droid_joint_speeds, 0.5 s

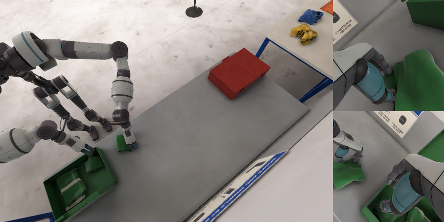R joints 112 22 -99 110 52 -68 75, 663 137 1025, 0 0 -100, 93 38 0, 45, tips 21 25 154, 30 91 155, 6 91 155. L joints 77 66 -77 101 49 -43 39, 730 376 848, 3 1 -100, -99 16 -3, 43, tips 21 -26 153, 30 -90 155, 6 -89 155. Torso joints 500. Base. Camera 1156 489 1988, -39 18 -90, 55 83 -7

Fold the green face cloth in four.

[0.00, 0.00, 0.00, 0.00, 0.00, 0.00, 0.00, 0.62, 0.000, 0.000, 0.000, 0.000, 0.000, 0.000, 0.000, 0.000, 0.000, -0.02, -0.01, 0.00, -0.02, -0.02, 0.02, 0.00, 0.65, 0.000, 0.000, 0.000, 0.000, 0.000, 0.000, 0.000, 0.000, 0.000, 0.000, 0.000, 0.000, 0.000]
